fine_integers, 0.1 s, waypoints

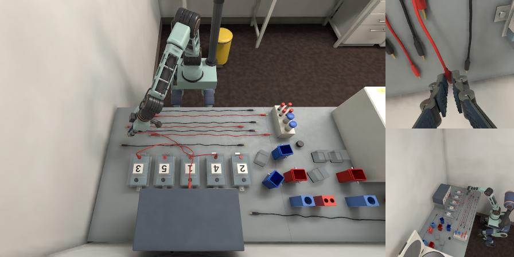R 512 -319 72, 8 -58 -81, 99 12 1, 10. Base. Camera 887 5 889, -44 0 -90, 0 100 0
51157,-31900,7246,17378,19601,-5499,992,0,0,0

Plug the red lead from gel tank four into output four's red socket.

51459,-25249,12367,14022,21760,-4480,3,21,-36,6
